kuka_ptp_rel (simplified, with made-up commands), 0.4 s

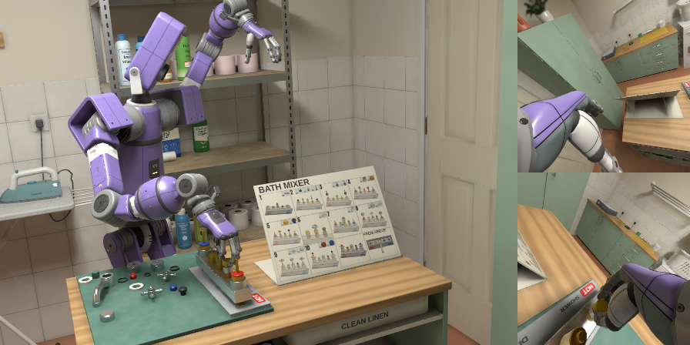R joints 47 31 -19 85 23 -77 26, 578 -302 122, 0 0 -100, 98 -21 0, 21, tips 15 28 124, 24 63 125, 6 63 125, -10 43 56. L joints 16 133 35 95 126 -83 28, 348 279 616, 0 0 -100, -100 0 0, 96, tips 15 12 123, 21 -106 124, 4 -106 125, -13 -107 122. Torso joints 525. Base. Camera 1443 -1408 704, -54 80 -24, 84 54 -7

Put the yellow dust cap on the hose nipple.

R: GRIP(23.3)
R: SET_thumb({thumb_x -1.2, thumb_y -8.9, thumb_z 1.8})
R: SET_index({index_x -0.1, index_y 5.2, index_z 0.7})
R: SET_middle({middle_x 0.1, middle_y 5.4, middle_z 1.3})
